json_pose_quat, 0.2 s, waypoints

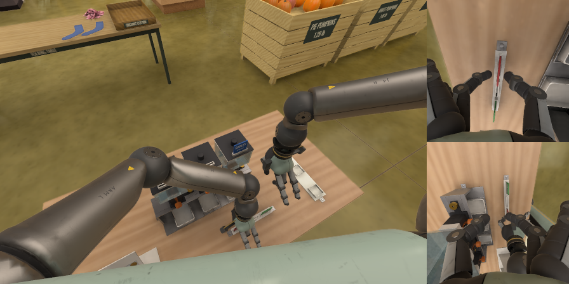R 383 -255 273, -7 -2 -100, -94 -34 7, 28, tips 0 -24 144, 23 102 129, 0 21 146, -23 101 131. L 274 -141 63, -7 -3 -100, 94 35 -7, 21, tips 0 21 145, 23 -103 129, 0 -19 147, -23 -98 133. Base. Camera 128 -12 865, 59 -7 -80, -12 -99 0
{"right": {"position": [0.383, -0.255, 0.273], "rotation": [0.028, 0.818, -0.574, -0.024], "gripper": 0.028, "thumb": [0.000, -0.024, 0.144], "index": [0.023, 0.102, 0.129], "middle": [0.000, 0.021, 0.146], "ring": [-0.023, 0.101, 0.131]}, "left": {"position": [0.274, -0.141, 0.063], "rotation": [0.020, -0.571, -0.820, 0.030], "gripper": 0.021, "thumb": [0.000, 0.021, 0.145], "index": [0.023, -0.103, 0.129], "middle": [0.000, -0.019, 0.147], "ring": [-0.023, -0.098, 0.133]}, "base": [0.000, 0.000, 0.000]}

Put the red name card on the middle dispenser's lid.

{"right": {"middle": [0.000, 0.022, 0.146], "ring": [-0.023, 0.104, 0.129]}, "left": {"position": [0.274, -0.142, 0.057], "rotation": [0.019, -0.571, -0.820, 0.029], "gripper": 0.013, "thumb": [0.000, 0.016, 0.145], "index": [0.023, -0.102, 0.130], "middle": [0.000, -0.014, 0.147], "ring": [-0.023, -0.102, 0.129]}}
